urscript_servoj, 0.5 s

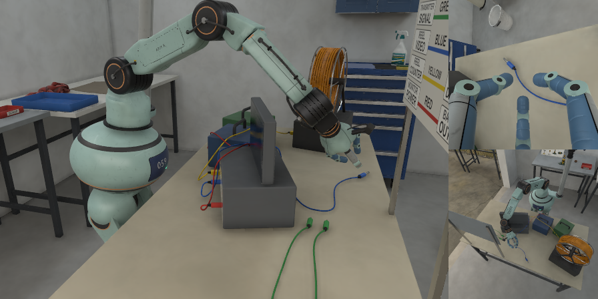R joints 16 52 73 66 48 66, 700 -31 117, 47 55 -69, -42 -55 -72, 32, tips 0 -24 147, 21 12 146, -21 12 146. Torso joints 297. Base. Camera 601 -1062 493, -25 91 -34, 96 27 0
servoj([0.2743, 0.9087, 1.2778, 1.1556, 0.8307, 1.1540])
rq_move(197)
set_thumb([0.000, -0.024, 0.147])
set_index([0.021, 0.012, 0.146])
set_middle([-0.021, 0.012, 0.146])
set_torso([0.297])
set_base([0.000, 0.000, 0.0000])

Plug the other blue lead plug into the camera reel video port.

servoj([0.1355, 1.0351, 1.2270, 1.3214, 0.7481, 1.0772])
